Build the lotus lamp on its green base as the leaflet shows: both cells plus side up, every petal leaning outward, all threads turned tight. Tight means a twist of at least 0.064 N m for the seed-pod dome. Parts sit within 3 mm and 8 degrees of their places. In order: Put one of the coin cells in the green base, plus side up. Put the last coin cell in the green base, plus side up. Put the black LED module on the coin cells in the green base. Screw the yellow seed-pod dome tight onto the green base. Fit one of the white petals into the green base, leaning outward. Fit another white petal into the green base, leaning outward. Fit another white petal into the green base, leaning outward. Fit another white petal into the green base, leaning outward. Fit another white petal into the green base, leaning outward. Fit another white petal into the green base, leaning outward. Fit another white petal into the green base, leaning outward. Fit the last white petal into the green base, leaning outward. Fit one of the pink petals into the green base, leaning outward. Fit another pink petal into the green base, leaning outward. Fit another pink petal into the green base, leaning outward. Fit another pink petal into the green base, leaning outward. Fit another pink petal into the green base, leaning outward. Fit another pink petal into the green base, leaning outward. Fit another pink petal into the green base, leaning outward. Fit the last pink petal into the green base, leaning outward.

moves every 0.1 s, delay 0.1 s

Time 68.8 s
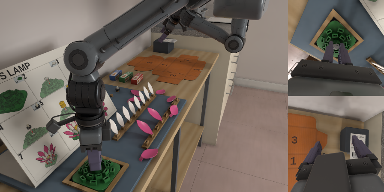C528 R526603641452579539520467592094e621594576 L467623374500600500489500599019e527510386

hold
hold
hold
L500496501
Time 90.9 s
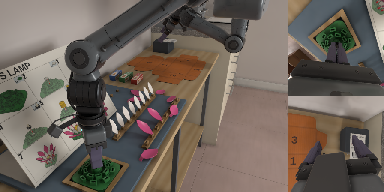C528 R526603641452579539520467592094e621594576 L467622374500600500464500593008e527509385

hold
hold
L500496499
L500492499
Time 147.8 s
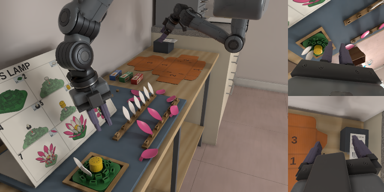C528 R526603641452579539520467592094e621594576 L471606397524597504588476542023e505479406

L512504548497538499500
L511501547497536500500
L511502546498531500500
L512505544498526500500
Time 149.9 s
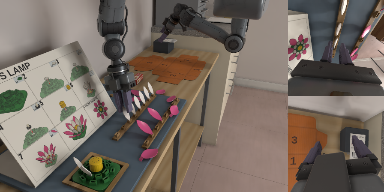C528 R526603641452579539520467592094e621594575 L483618436517596478589476462023e488480430

hold
hold
hold
hold
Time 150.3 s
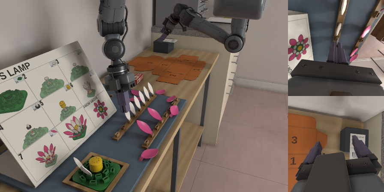C528 R526603641452579539520467592094e621594575 L483618436517596478589476462003e488480430

L500499500
L500496500
L500492500
L500490500
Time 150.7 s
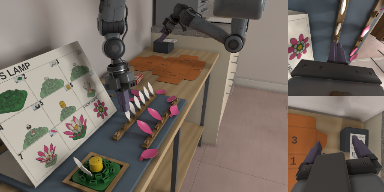C528 R526603641452579539520467592094e621594575 L483617436517596478589476462002e488480430

L500490500
L499490497
L497491492
L492494483
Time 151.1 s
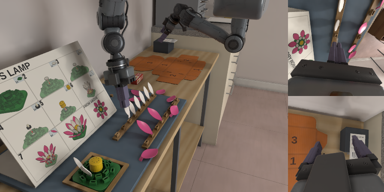C528 R526603641452579539520467592094e621594575 L483613435517596478589476462002e490476429

L488497473
L483498465500501500500
L479499459
L477500457
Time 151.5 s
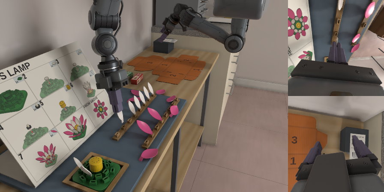C528 R526603641452579539520467592094e621594575 L476611422517596478589475461002e493475425

L476502456
L476502456
L476501456499501500500
L478499456
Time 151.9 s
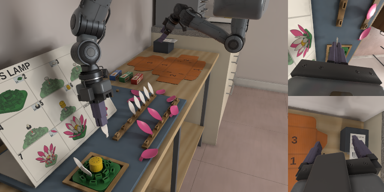C528 R526603641452579539520467592094e621594575 L466611403517596478589475461002e493478421

L480497456
L484496460500501501500
L489496465
L494500474
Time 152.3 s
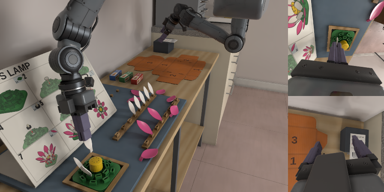C528 R526603641452579539520467592094e621594575 L458610384516596477588475460002e493483419

L498504483
L500507492
L500508497
L500506500
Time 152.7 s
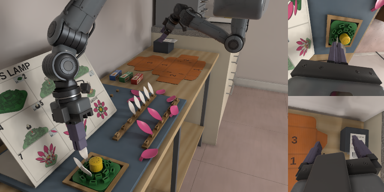C528 R526603641452579539520467592094e621594575 L457612378516596477588476459002e493487417

hold
hold
hold
L501500500500501500500
L501501499
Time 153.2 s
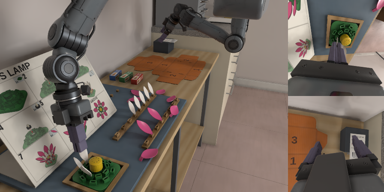C528 R526603641452579539520467592094e621594575 L457613378516596477588476459002e493488417

L500503499501500501500
L500504500
L500505500
L500505500
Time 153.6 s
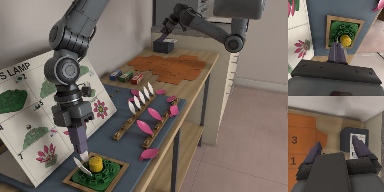C528 R526603641452579539520467592094e621594575 L457614377515596478588477459002e493488416

L500505500
L500504500
hold
L500501500
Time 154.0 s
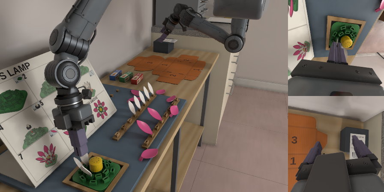C528 R526603641452579539520467592094e621594575 L457616377515596478588477459002e492490416

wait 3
L500500501500500500521
hold
hold
L500500500
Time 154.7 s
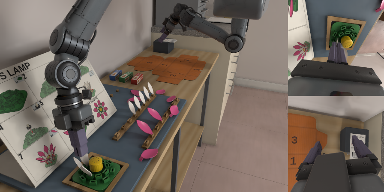C528 R526603641452579539520467592094e621594575 L457616378515596478588477459002e492490416

hold
hold
L499496500
L498488501
